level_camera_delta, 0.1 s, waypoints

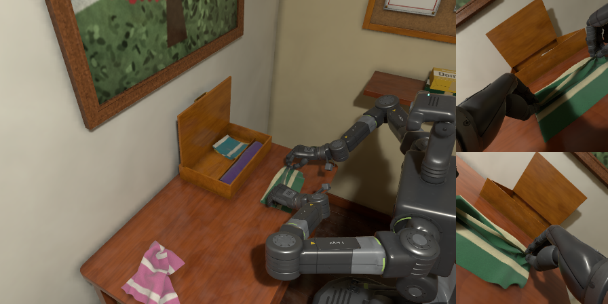R 271 952 1103, -45 88 15, -84 -47 28, 0, tips 15 38 124, 21 50 126, 4 48 125, -12 47 122, -28 49 110. L 188 951 903, -27 88 39, 70 46 -55, 0, tips 15 -35 124, 21 -47 124, 4 -45 125, -13 -47 121, -28 -49 109. Camera 982, 0 62 78, 100 0 0

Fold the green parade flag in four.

R503504498500500500500t503519492i498487495m501494498r500501500l500500500 L503505498500500500500t502484494i499508497m500503498r500500500l500500500
